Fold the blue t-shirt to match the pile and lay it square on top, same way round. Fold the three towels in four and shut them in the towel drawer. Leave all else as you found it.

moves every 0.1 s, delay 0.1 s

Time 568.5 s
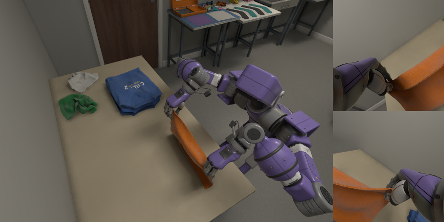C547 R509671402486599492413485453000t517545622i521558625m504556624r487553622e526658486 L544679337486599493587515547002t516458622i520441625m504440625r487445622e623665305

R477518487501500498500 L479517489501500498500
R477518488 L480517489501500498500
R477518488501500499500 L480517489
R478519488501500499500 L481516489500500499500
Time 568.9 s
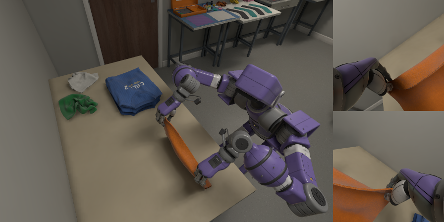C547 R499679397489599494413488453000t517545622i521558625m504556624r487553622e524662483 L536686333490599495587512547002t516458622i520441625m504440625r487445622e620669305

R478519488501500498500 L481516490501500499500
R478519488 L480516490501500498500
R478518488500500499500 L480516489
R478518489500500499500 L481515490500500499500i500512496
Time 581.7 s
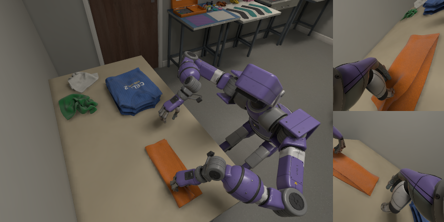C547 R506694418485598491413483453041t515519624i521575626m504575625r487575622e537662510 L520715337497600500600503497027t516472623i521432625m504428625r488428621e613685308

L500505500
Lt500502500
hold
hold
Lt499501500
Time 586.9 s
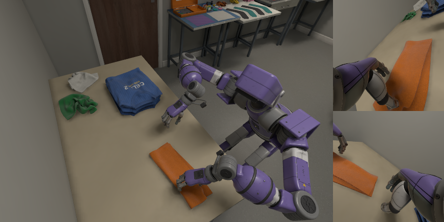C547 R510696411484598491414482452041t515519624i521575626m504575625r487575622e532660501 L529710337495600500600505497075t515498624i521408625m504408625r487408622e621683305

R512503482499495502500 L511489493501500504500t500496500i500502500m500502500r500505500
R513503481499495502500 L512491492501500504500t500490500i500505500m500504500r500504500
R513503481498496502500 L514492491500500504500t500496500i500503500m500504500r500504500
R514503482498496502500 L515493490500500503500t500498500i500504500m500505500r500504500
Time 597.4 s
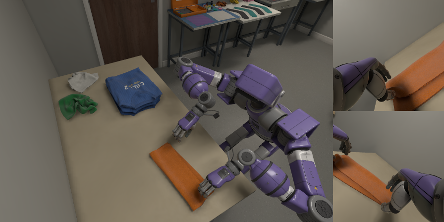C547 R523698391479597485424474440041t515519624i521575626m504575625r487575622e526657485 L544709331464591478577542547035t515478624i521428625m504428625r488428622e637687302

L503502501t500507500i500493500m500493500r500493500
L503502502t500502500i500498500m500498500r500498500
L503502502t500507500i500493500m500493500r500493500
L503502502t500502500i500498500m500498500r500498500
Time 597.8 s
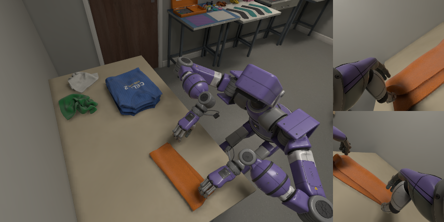C547 R523698391479597485424474440041t515519624i521575626m504575625r487575622e526657485 L545710331464591478577542547046t515484624i521422625m504422625r488422622e638688302

L503501501t500507500i500493500m500494500r500493500
L502501501m500495500
hold
hold
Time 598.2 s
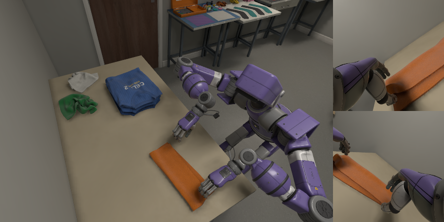C547 R523698391479597485424474440041t515519624i521575626m504575625r487575622e526657485 L546711332464591478577542547059t515490624i521416625m504416625r488415622e638688302

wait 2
L501498499499502500500m500501500
L501496499499505500500t500499500i500501500r500501500
L502494497500508501500
L502493496500511501500t500498500i500503500m500502500r500502500
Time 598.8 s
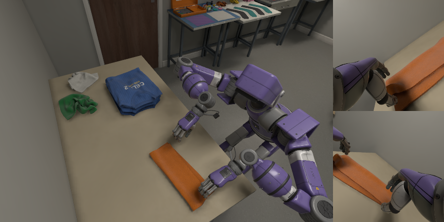C547 R523698391479597485424474440041t515519624i521575626m504575625r487575622e526657485 L547710332463590479579543544061t515491624i521415625m504415625r488414622e640687302

L502491495500514501500t501495500m500501500r500502500
L502490494500516501500t500498500m500502500
L503490493500517501500t500498500i500502500r500503500
L503491494500518501500t500494500i500504500m500503500r500504500
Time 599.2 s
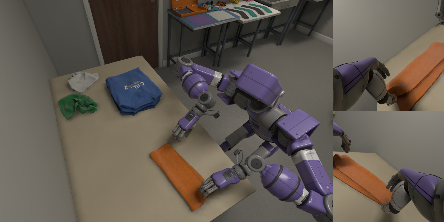C547 R523698391479597485424474440041t515519624i521575626m504575625r487575622e526657486 L547707330459590485584544531056t515488624i521417625m504416625r488416622e651684302

L502492494500518502500t500500501i501500500m500501500
L501493494500518502500t500496500i500502500m500502500r500503500
L501495494500518501500t500499500i500502500m500502500
L501497494500518501500t500497499i500502500m500501500r500502500
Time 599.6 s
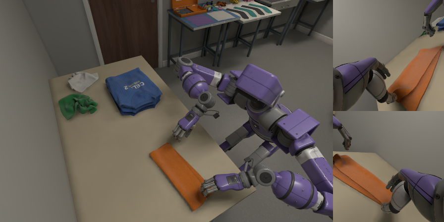C547 R523698391479597485424474440041t515519624i521575626m504575625r487575622e526657486 L548704328455589495589545509051t515486625i521419625m504418625r488420622e661680303

L500499494500517502500t500493499i500504500m500502500
L500500494501517503500t500501500i500501500m500501500
L499501494502517502500t500497500i500503500m500502500
L498501494502517502500t500502500i500501500m500503500r500501500
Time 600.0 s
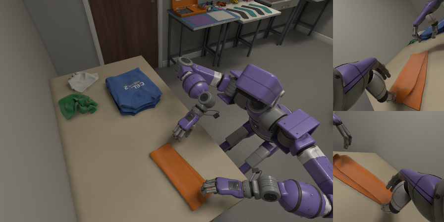C547 R523698391479597485424474440041t515519624i521575626m504575625r487575622e526657486 L548702326453588508587548484043t515480624i521423625m504421625r488422622e664679303

L497502494502518503500t500498500i500502500m500501500
L497502493502518503500t500501500m500502500r500502500e489506498
L497503494502518503500e483505497
L496502494502518503500m500502500e480508497
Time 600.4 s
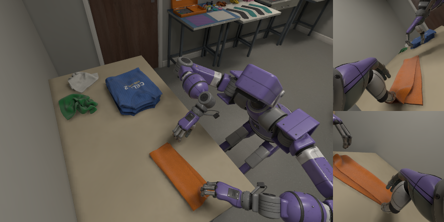C547 R523698391479597485424474440041t515519624i521575626m504575625r487575622e526657485 L547703324454586522579551466041t515481624i521425625m504423625r488423622e661681303

L496504494502518503500
L496504494502517503500t500501500r500501500
L496505494502517503500t500496500i500503500m500501500
L496505495502518503500t500499500i500501500m500502500r500502500
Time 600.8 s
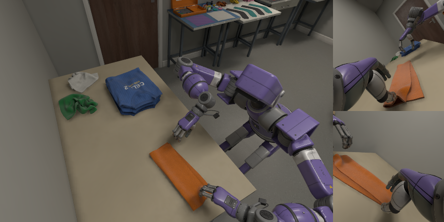C547 R523698391479597485424474440041t515519624i521575626m504575625r487575622e526657485 L546704322457583536566556449041t515482624i521425625m504425625r488424622e652685302

L496506495502518502500t500497500i500502500m500501500
L496507496501517502500t500494499i500503499m500503499
L497507497501517502500t500499500i500501500m500501500
L498509498501516502500t500502500i500499500
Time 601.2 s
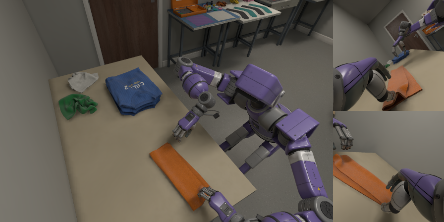C547 R523698391479597485424474440041t515519624i521575626m504575625r487575622e526657485 L544706320464580548549560436035t515478624i521428625m504427625r488426622e639690302

L498513499501510501500t500503501
L499517500
L500516500
L500511500500500500500
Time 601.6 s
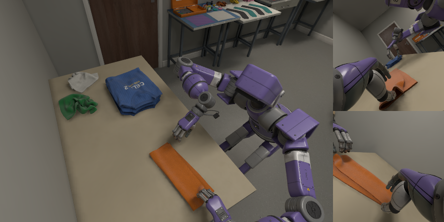C547 R523698391479597485424474440041t515519624i521575626m504575625r487575622e526657485 L544711320470579554537562431037t515479624i521427625m504427625r488426622e630693304

L500506500
hold
hold
hold
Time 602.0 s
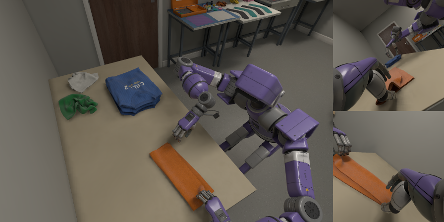C547 R523698391479597485424474440041t515519624i521575626m504575625r487575622e526657485 L544714320470579554537562431037t515479625i521427625m504427625r488426622e630694304

L499500501
L498501503
L497502506
L497503507
L497502508
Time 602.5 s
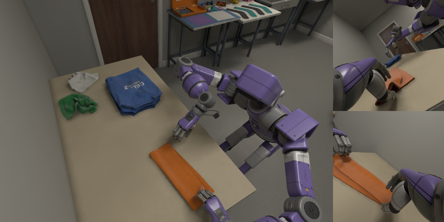C547 R523698391479597485424474440041t515519624i521575626m504575625r487575622e526657485 L543715321470579554537562431037t515479625i521427625m504427625r488426622e630694305

L496501507
L496500508
L496500508
L496500508
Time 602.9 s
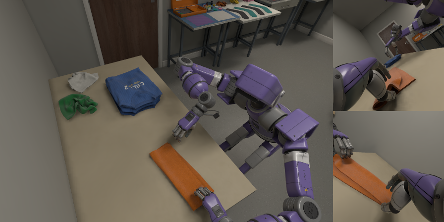C547 R523698391479597485424474440041t515519624i521575626m504575625r487575622e526657485 L542715324470579554537562431037t515479625i521427625m504427625r488426622e630695305

L496500508
L497500508
L498500507
L502499507
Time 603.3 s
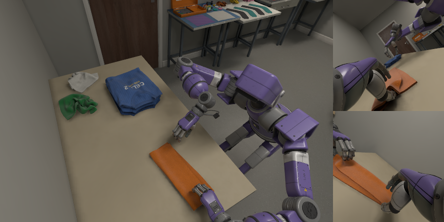C547 R523698391479597485424474440041t515519624i521575626m504575625r487575622e526657485 L541715327470579554537562431037t515479625i521427625m504427625r488426622e630696305

L505498506
L507498505
L507498505500500499500
L506497506
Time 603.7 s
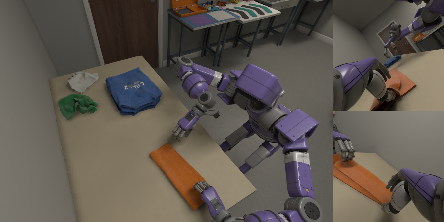C547 R523698391479597485424474440041t515519624i521575626m504575625r487575622e526657485 L542715330470579554537562431037t515479625i521427625m504427625r488426622e632696305

L506496505
L505497503
L504498502
L502499501
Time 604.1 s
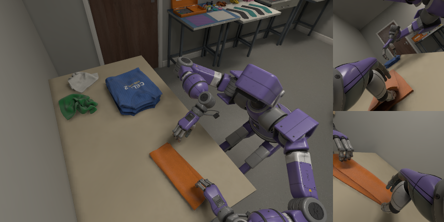C547 R523698391479597485424474440041t515519624i521575626m504575625r487575622e526657485 L544713332471579554538561431037t515479625i521427625m504427625r488426622e635695304

hold
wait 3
L500501500t500498500i500502500m500502500r500502500
L501501499t500495499i500501500m500501500r500506500
L501501499t501491499i500503500m500502500
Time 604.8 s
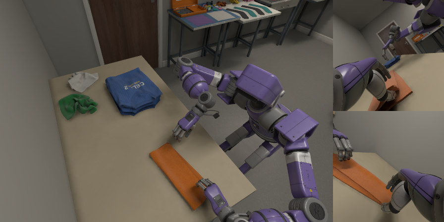C547 R523698391479597485424474440041t515519624i521575626m504575625r487575622e526657485 L545713332471579554538561431036t515479625i521427625m504428625r488427622e636695304

L501501498t500496500i500503500m500504500
L501502498i500504500m500505500
Li500501500m500501500r500503500
L501501499t500494499i500503500m500501500r500504500
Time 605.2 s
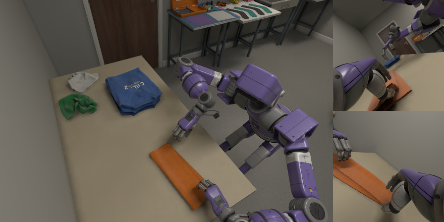C547 R523698391479597485424474440041t515519624i521575626m504575625r487575622e526657485 L545714331471579554538561431026t515473624i521431625m504432625r488432622e636695304

L501501498t500496500i500504500m500505500r500504500
L501502498m500505500
Lt500498500i500504500m500505500r500503500
L500501499i500504500m500503500
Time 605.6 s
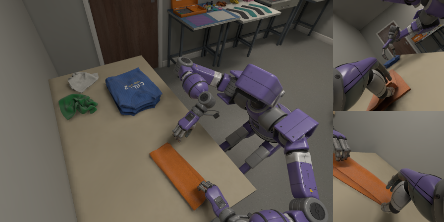C547 R523698391479597485424474440041t515519624i521575626m504575625r487575622e526657485 L546714331471579554538561431019t515469624i521435625m504436625r488436622e636696304

L501501498i500501500m500501500r500504500
L501502498t500494498i500502499m500502499r500504500
Lt500497500i500504500m500505500r500504500
L501501499i500503501
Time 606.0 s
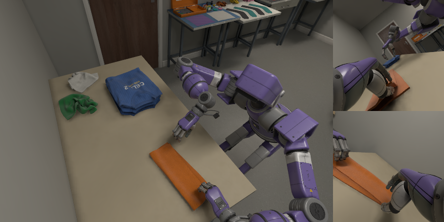C547 R523698391479597485424474440041t515519624i521575626m504575625r487575622e526657485 L546715330471579554538561431013t515467624i521438625m504439625r488441622e636696304

L501501499t499500501i500503500m500504500r500504500
L501501498t500498501i500505500m500505500r500506500
L500501498t500497500i500505500m500505500r500506499
L500501499t500496500i500505500m500505500r500506499
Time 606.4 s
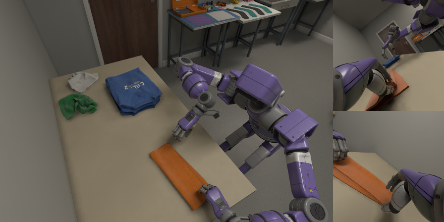C547 R523698391479597485424474440041t515519624i521575626m504575625r487575622e526657485 L546716330471579554538561431005t515464624i521443625m504445625r488446622e636696304

Lt500495500i500506500m500505500r500505500
Li500506500m500505500
Lt500493499i500507498m500505499
Lt500494499i500504499m500503499
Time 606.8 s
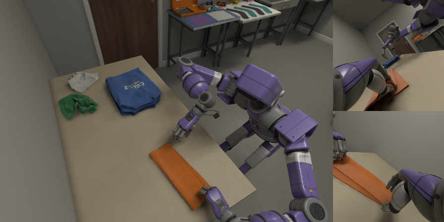C547 R523698391479597485424474440041t515519624i521575626m504575625r487575622e526657485 L546716329471579554538561431000t515463625i521448626m504449626r488452622e636696304

Lt501489497i499506498m500504498
Lt501485495i499508497m501505497
Lt501483495i499509497m501506497
hold
Lt501484495
Lt501484494i498509496
hold
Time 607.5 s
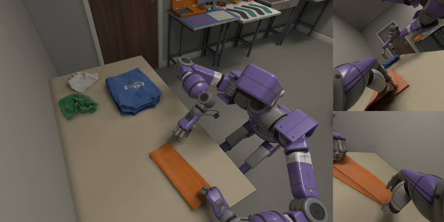C547 R523698391479597485424474440041t515519624i521575626m504575625r487575622e526657485 L546716329471579554538561431000t515462626i522449626m504449627r488453622e636696304

hold
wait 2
L501499501
L502498502
L503496503
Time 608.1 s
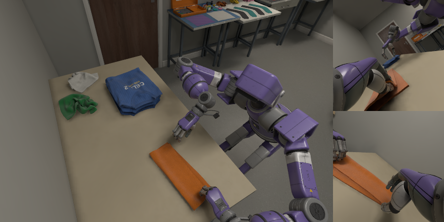C547 R523698391479597485424474440041t515519624i521575626m504575625r487575622e526657485 L546716330471579554538561431000t515462625i521449626m504450627r488453622e636696304

L504496504500500501500
L505497505
L505498506
L505499505
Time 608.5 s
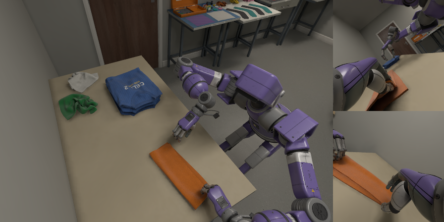C547 R523698391479597485424474440041t515519624i521575626m504575625r487575622e526657485 L548714331470579554537561431000t515462625i521449626m504450627r488453622e639696304

L506501505
L506502505
L505504505
L505505504
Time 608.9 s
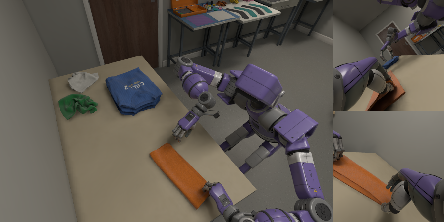C547 R523698391479597485424474440041t515519624i521575626m504575625r487575622e526657485 L550714333470579554537561431000t515462625i521449626m504450627r488453622e642695303

L504506503
L503504503
L502503502
L501502501
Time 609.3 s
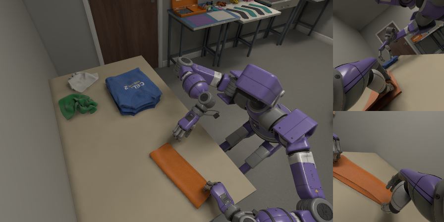C547 R523698391479597485424474440041t515519624i521575626m504575625r487575622e526657485 L552716335470579554537562431000t515462625i521449626m504450627r488453622e644696304

hold
hold
hold
L500500501t501485495i499509497r500499500
L499499502t501490497i500504498m500502498r500497500
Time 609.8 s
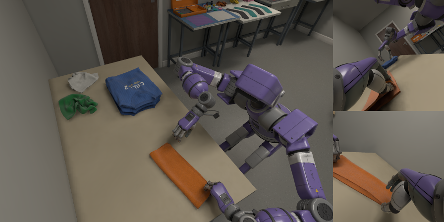C547 R523698391479597485424474440041t515519624i521575626m504575625r487575622e526657485 L552717335470579554537562431000t515462625i521449626m504450627r488453622e644696304

L498499503t500501499i500493501m500494499r500492500
R500499501 L498499503t500497499i500498500m500498499r500495500
L499499502t501502499i500489501m500492500r500492500
R500498501 Lt501498499m500498500r500497500
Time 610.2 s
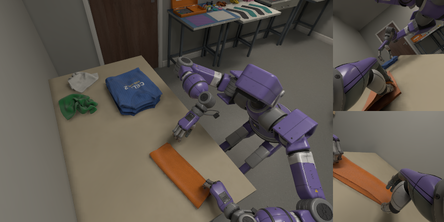C547 R523698391479597485424474440041t515519624i521575626m504575625r487575622e526657486 L552717336470579554537561431001t514463625i521449626m504446625r488447622e643696304

R499498501 L500499500499501499500t501504499i500488497m500494500r500493500
R498497501 L501499498498501498500t500501500i500499499m500499500r500498500e498493498
R498496502 L505499491497500498500t500507501i500497500m500494500r500494500
R497495504 L509499483495499497500t500504501i500499501m500496500
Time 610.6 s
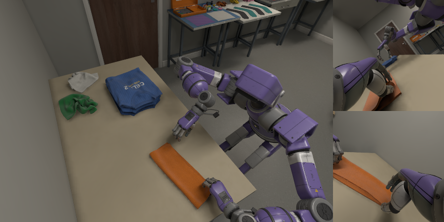C547 R522697392479597485425474440041t515519624i521575626m504575625r487575622e526657486 L552716336472580553538560429010t515465624i521438625m504441626r488441622e643695303

R496494505499501500500 L512499479493498496500t500508500i500494500m500492500r500492500
R494493506499502500500 L511496479492495495500t500501500i500500499m500499500r500499500
R493491508500504500500 L509491481492491495500t500505500i500496500m500495500r500495500
R492491510500506500500 L506485484493488495500t500502500i500499500m500499500r500499500
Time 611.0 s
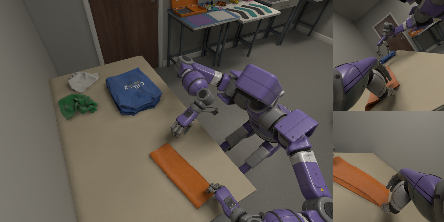C547 R520695394479596484423474441041t515519624i521575626m504575625r487575622e527657489 L556715327475586543545550426020t515471625i521435625m504435626r488435622e647691302

R491491511499506499500 L503483489494486496500t500506500i500494501m500495500r500495500
R491492510499504499500t500499500i500501500m500501500r500501500 L499483495495485496500t500501500i500499500m500499500r500499500
R492492509500503500500 L497483498497483496500t500504500i500496500m500496500r500496500
R492493508 L497483499498483497500t500501500i500499500m500499500r500499500
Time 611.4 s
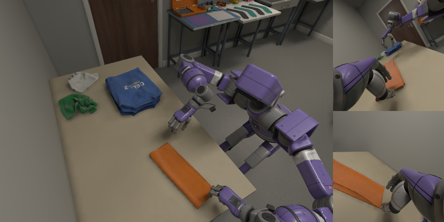C547 R517691398479597485419474447042t515518624i521575626m504575625r487576622e529656492 L557709323473591531562541433029t515475625i521432626m504431626r488431622e653686302

R492493507500502500500 L497483500499483497500t500504500i500496500m500497500r500497500
R492493507500502500500t500499500r500501500 L496483502499483497500t500501500i500499500m500499500r500499500
R492494507 L495483503499482497500t500503500i500497500m500497500r500497500
R493494506500501500500i500501500m500501500 L495483504498483498500t500501500i500499500m500499500r500499500
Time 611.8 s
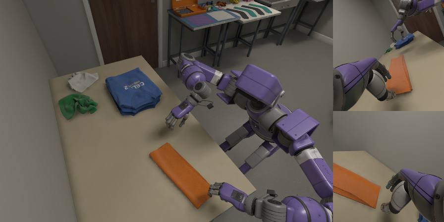C547 R514688401478597486418474449043t515518624i521576626m504576625r487576622e530656495 L555702323471593522578536450034t515478625i521428626m504429626r488428622e658682302

R493494505500502500500 L495483505498483498500t500503500i500497500m500497500r500497500
R493494505r500501500 L493482506499483497500t500501500i500499500m500499500r500499500
R493495505500502500500 L492483509499483497500t500503500i500498500m500497500r500498500e495491498
R493495505500502500500t500499500 L491483511499483497500t500501500m500499500
